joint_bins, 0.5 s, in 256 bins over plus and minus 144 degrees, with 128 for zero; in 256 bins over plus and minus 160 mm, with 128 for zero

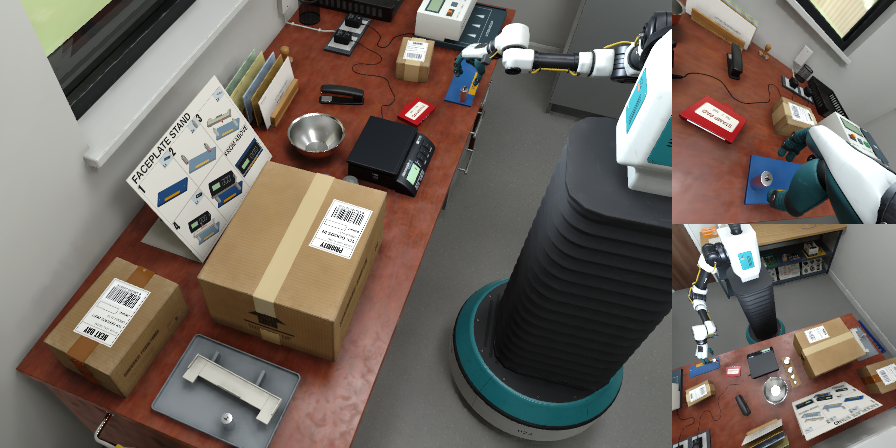R joints -9 45 101 16 -57 45, 423 -497 108, 5 -5 -100, 88 -47 7, 47, tips 15 16 125, 24 77 125, 6 78 125, -10 40 66, -22 39 59. Torso joints 384. Base. Camera 399 1061 1284, 17 -59 -79, -96 -28 -1

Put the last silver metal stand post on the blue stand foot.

116 129 144 100 131 148 125 128 128 128 128 128 128 128 128 128 128 128 128 128 128 128 128 128 128 128
